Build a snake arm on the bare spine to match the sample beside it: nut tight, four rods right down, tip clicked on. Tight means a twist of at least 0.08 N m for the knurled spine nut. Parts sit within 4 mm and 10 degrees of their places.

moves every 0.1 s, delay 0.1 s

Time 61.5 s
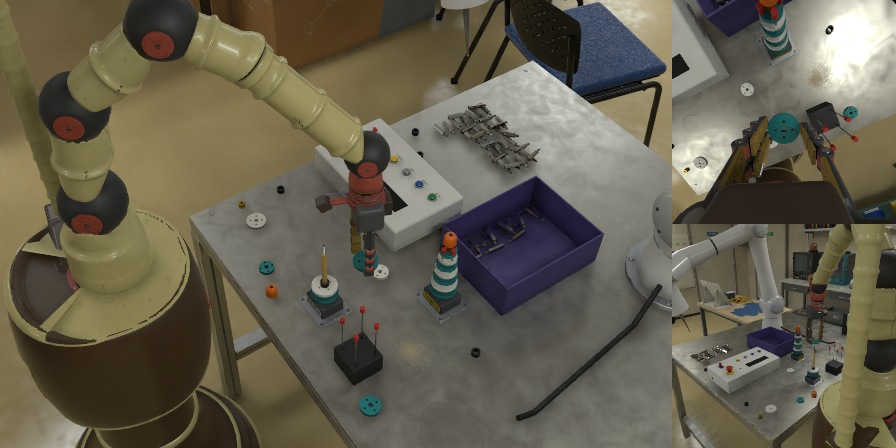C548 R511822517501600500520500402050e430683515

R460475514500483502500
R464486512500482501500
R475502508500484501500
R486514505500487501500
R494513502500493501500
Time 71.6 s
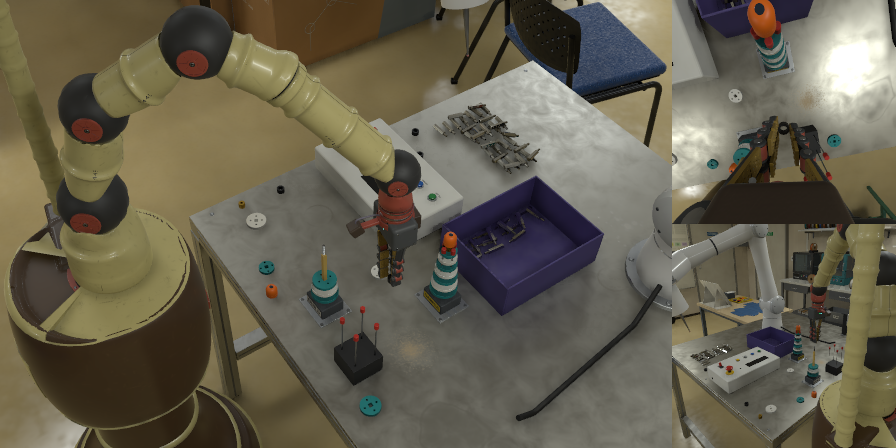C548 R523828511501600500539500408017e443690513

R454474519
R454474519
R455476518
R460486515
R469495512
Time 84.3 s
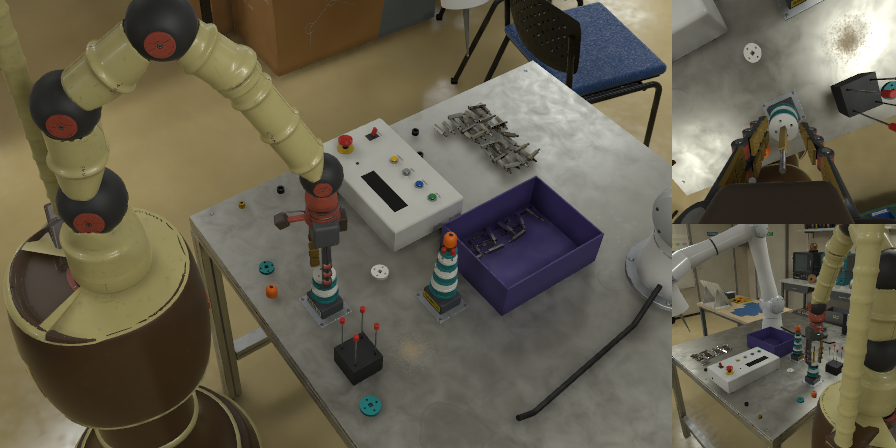C548 R491843524499600500519501402054e432687518

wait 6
R499498500
hold
hold
R499499500
R499497500
R499484500
R499468500
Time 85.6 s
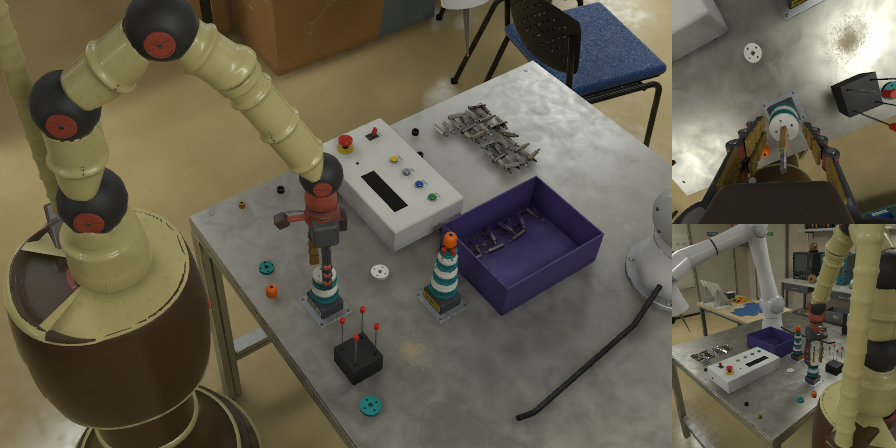C548 R491843524499600500519501402060e432687518

R499454499
R498447500
R497445505
R495450513499499501475
R491467528499498501500
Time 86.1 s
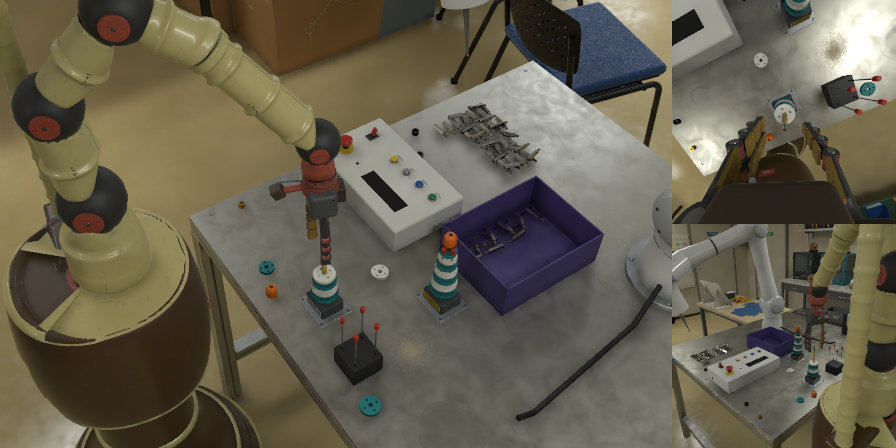C548 R491820525500600501519501402060e415678517

R487487543500497501500
R484506549500497501500
R484517548501497500500
R483523546502497500500
R484525546502497500500
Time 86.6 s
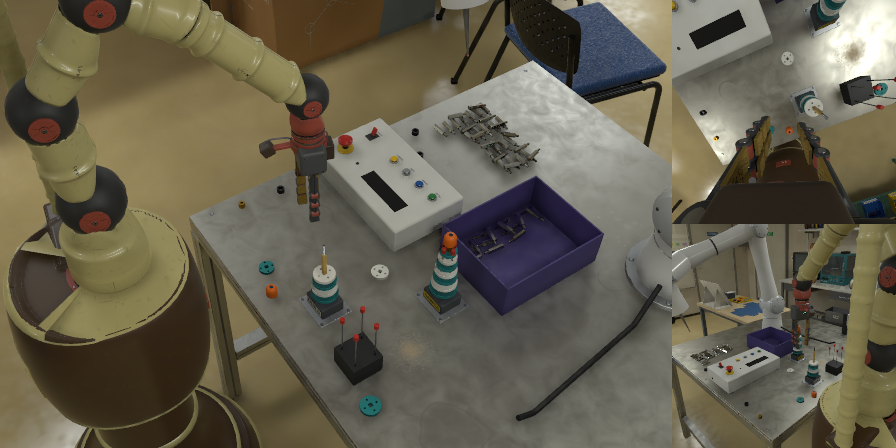C548 R485815546500600498524498403039e410677522

R484525546501497500500
R484525546501497501500
R484525546502497501500
R484525546502497500500
R484525546502497500500
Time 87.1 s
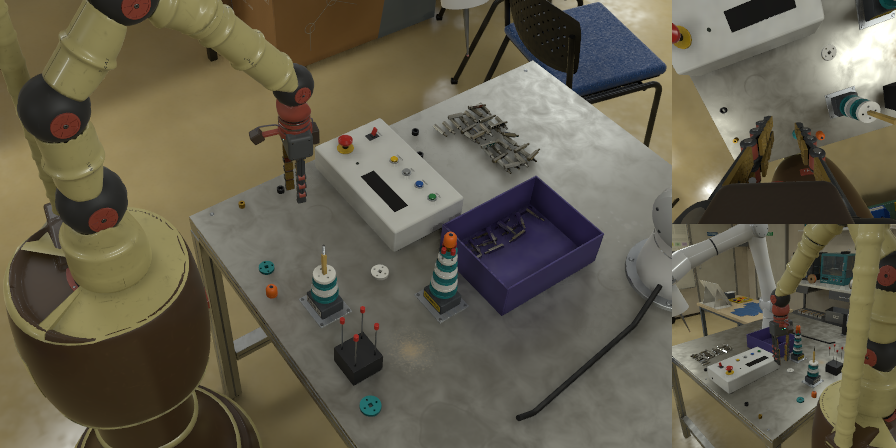C548 R477829570499600498529499404035e417682534

R483524545502497500500
R484525545502497500500
R484525545501497500500
R484526545501497501500
R485527544502497501500
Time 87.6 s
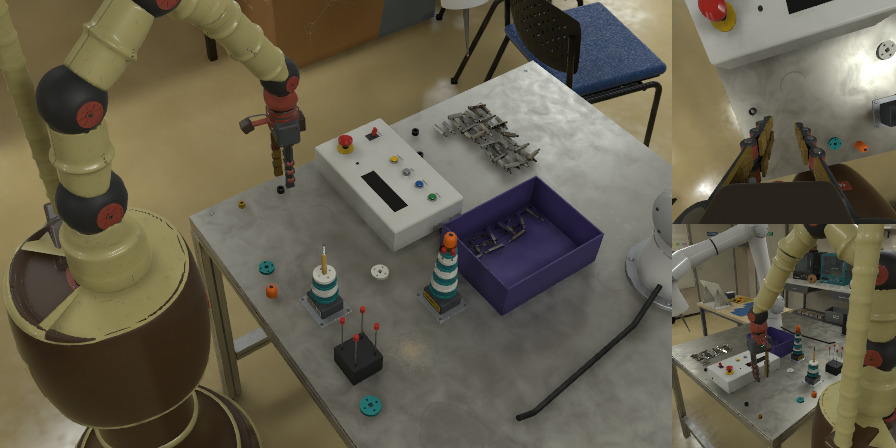C548 R469843595500600498534498406035e423690551

R487534535502497500500
R491540524
R494538511
R498529503
R499515499
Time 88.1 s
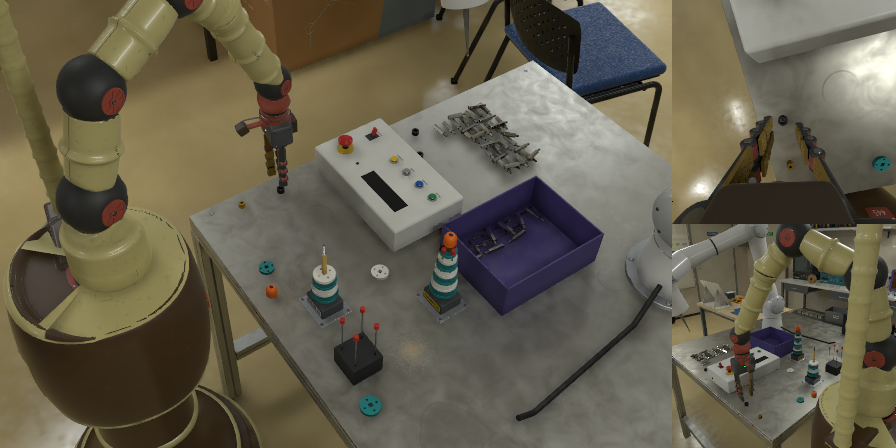C548 R464861611499600498538499408035e429703567

hold
R499499499
hold
hold
hold
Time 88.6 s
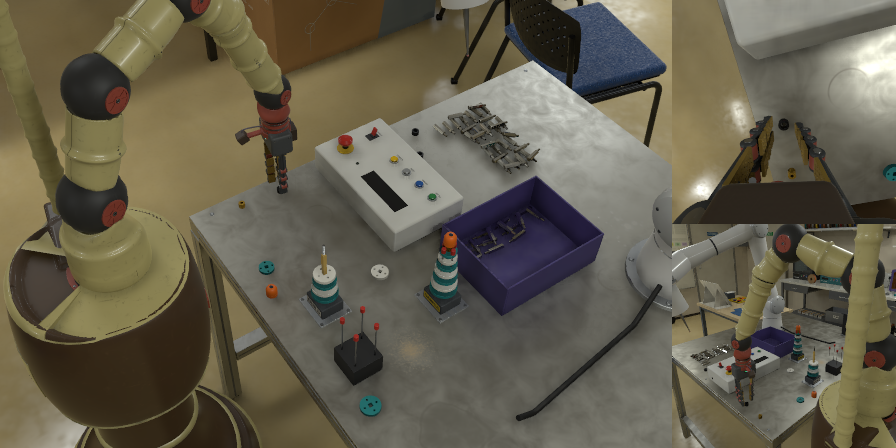C548 R464866611500600500538500408035e430705569

R500498499
hold
R500498499
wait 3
R500502499
R500506499500500500478
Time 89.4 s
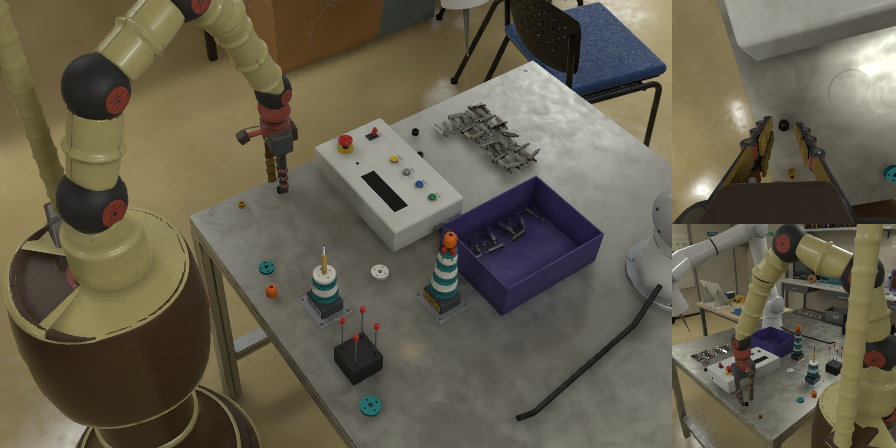C548 R464866611500600500538500408035e430705569

R500507499
R499506499
R499503498
hold
hold
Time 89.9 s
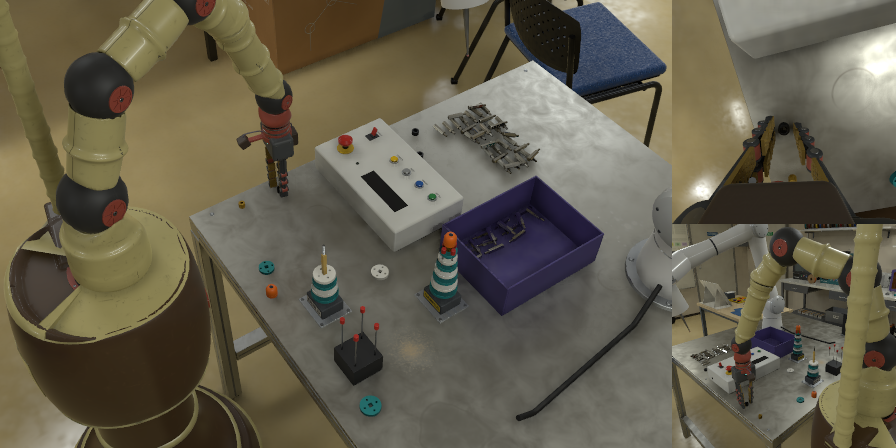C548 R464869611500600499538500408026e432708571

hold
hold
hold
R500482498500500500495
R501466494
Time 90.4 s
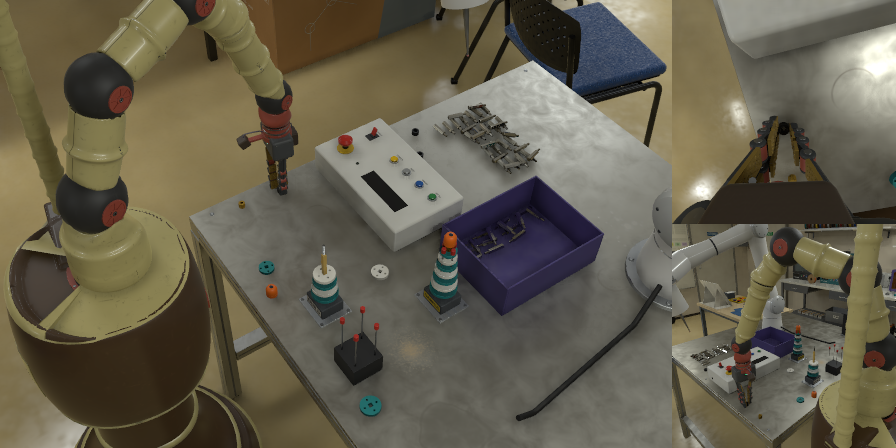C548 R464869611499600499538500408017e432708571

R505455484
R508455471
R512460461
R515467455
R516473452
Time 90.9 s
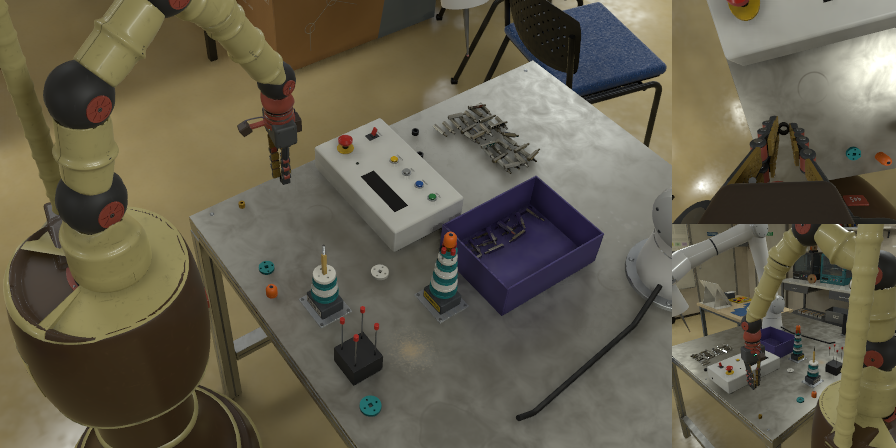C548 R468848598500600501538501408017e426694556

R516475450
R515475449
R516474449
R516474449
R516475449
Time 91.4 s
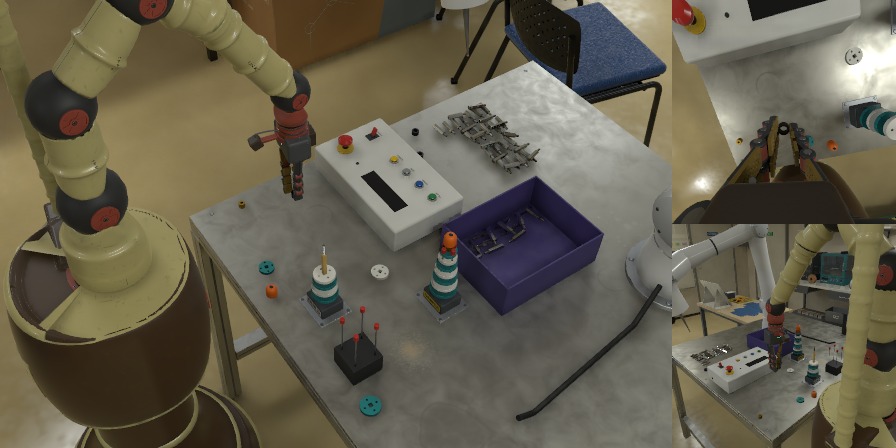C548 R476834572499600501538501408017e421684537

R515475449
R516475449
R516475449
R516475449
R516474449
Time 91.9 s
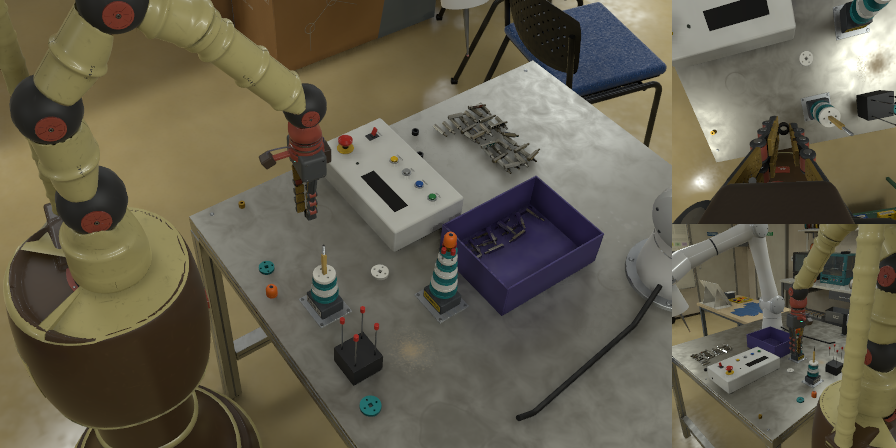C548 R485822546499600501538501408017e414679524

R516476450
R514486456
R511495465
R506500480
hold
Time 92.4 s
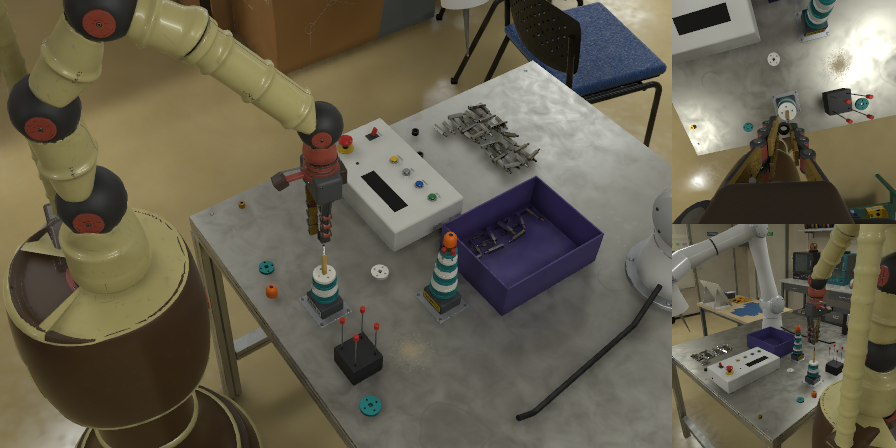C548 R492814525499600501538501407017e412677517

hold
hold
R499499499
hold
R499499498
